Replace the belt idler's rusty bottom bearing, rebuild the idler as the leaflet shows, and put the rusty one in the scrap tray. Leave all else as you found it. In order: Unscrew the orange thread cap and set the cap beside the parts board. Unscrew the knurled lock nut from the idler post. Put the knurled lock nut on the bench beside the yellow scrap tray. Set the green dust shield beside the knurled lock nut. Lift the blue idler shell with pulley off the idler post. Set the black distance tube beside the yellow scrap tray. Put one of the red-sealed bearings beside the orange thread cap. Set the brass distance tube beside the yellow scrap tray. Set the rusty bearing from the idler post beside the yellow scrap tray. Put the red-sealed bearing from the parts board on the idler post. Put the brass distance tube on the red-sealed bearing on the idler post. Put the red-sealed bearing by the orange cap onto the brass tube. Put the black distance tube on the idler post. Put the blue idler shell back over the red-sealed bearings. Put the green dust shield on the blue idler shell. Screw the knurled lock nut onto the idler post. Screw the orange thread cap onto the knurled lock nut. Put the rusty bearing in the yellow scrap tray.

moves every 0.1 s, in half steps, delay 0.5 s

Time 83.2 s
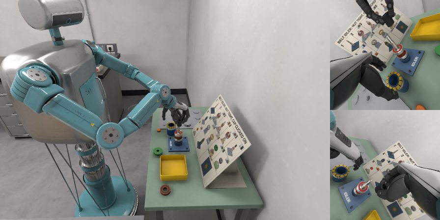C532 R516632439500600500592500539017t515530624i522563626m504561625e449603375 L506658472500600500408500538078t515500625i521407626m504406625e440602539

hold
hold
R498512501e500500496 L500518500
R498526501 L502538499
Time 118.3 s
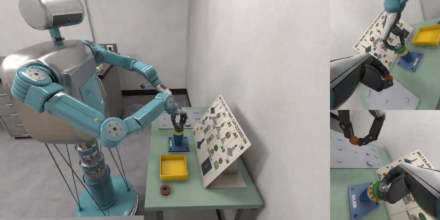C532 R516646446500600501578499563028t510526624i518568625m504569625e451601374 L499636480500600500408500539015t516470624i520439625m505439625e437592552

R500500500500498500500 Lt502475490m500507497
hold
hold
hold
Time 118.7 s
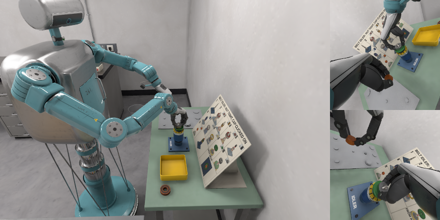C532 R516646446500600501581499558028t511526624i517569625m504568625e451601374 L499636480500600500408500539015t516470624i520439625m505439625e437592552

hold
Rt511535486i502478492m500488495
Rt504513497i501492498m500496498
Rt500499500i500501500m500501500
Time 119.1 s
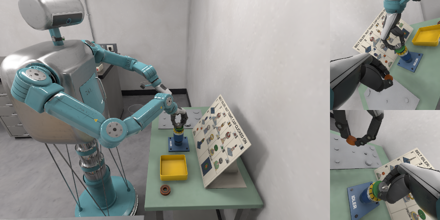C532 R516646445500600501580499560028t512526624i517569625m504568625e451601374 L499636480500600500408500539015t516469624i520439625m504439625e437592552

Rt500499500i499501500
Rt501498500i499502500m500502500
Ri499502500m500502500
Rt502494500i500505500m500505500
Rt502489500i501512500m501512500
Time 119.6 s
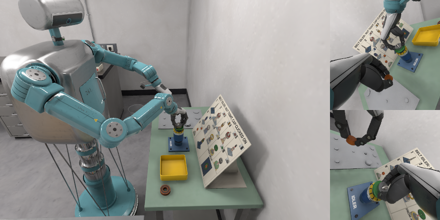C532 R516646445500600501580499560029t511525624i518569625m503569625e451601374 L499636480500600500408500539015t516469624i520439625m504439625e437592552

Rt502486500i503516500m501519499 Lt501476491m500508497
Rt502489500m501514499
Ri502505500m500505500
Ri501499500m500498500
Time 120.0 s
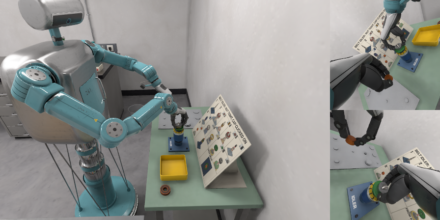C532 R516646445500600501581499559036t512522624i517573625m503572625e451601374 L499636480500600500408500539015t516469624i520439625m504439625e437592552

R500496500t501499500i501498500 L501500497
R500476500 L508496482
R501454497 L518494465
R498442488500502500500 L525492453
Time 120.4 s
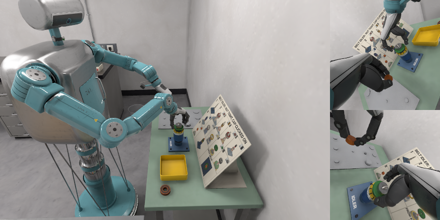C532 R516646445500600501581499559066t514508624i520588625m504588625e451601374 L499636480500600500408500539015t515469624i520439625m504439626e437592552

R495446473500504500500 L528492446
R489464449500508500500 L531492443
R482486428498512501500 L530494438
R477500410499516503500 L535496429
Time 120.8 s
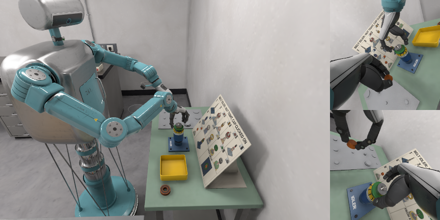C532 R516641445500600501581499559064t515507624i521586625m504586625e452600374 L500636476500600500408500539015t514469624i520439625m504439626e440592549

R476506400501516502500 L539496420
R476506395500516500500 L539500420
R474510396498516501500e454494418 L535504429
R473516399498516501500 L525512453
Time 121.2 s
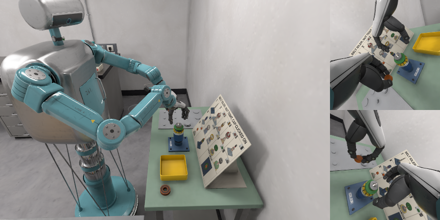C532 R513633436501600500584499554064t515507624i521586625m504586625e450598365 L506634464500600500408500539015t514469624i520439625m504439626e447593537

R474526401499512503500 L512518476
R477538406 L504516491
R476546409500502500500
R477552410
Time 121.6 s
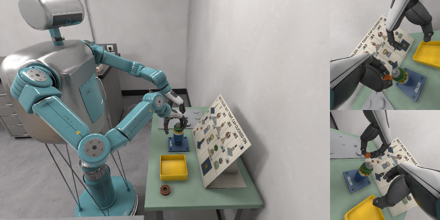C532 R508634414501600500590499544064t515507624i521586625m504586625e440599347 L514634448500600500408499539015t514469624i520439625m504439626e454593520

R478558412
R480566420
R482574428
R484582445
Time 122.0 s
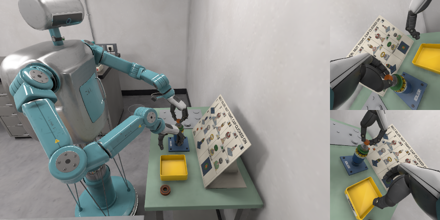C532 R502642394500600500592500538064t515507624i521586625m504586625e428598333 L516637445500600500408500539015t514469624i520439625m504439626e455594516

R488584461
R493572479
R497554490
R499532498
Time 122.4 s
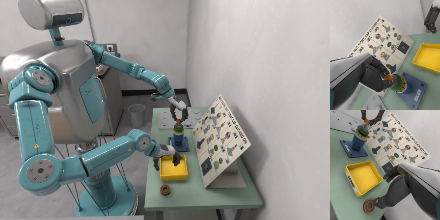C532 R497655376500600500592500538064t515507624i521586625m504586625e417596325 L516637445500600500408500539015t514469624i520439625m504439626e454594516

R502512499
hold
R500500500
hold
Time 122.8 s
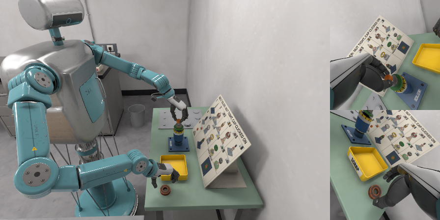C532 R496670371500600501592500539064t515507624i521586625m504586625e414599326 L516637445500600500408500539015t514469624i520439625m504439626e454594516

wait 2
R503516501498500501500 L500504500
R506532499498498501500 L500510500m501509495
R504534500 L500516500
R502526499 L500516500e500500500
R498516501 L500516500
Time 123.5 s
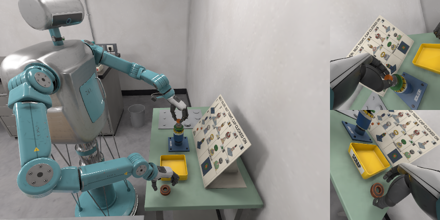C532 R496672371500600500592500538064t515507624i521586625m504586625e414600327 L516637445500600500408500539015t514469624i520439625m504439626e454594516

R500508500 L500518500
L500520500
L498522501
Li500517493m501508497
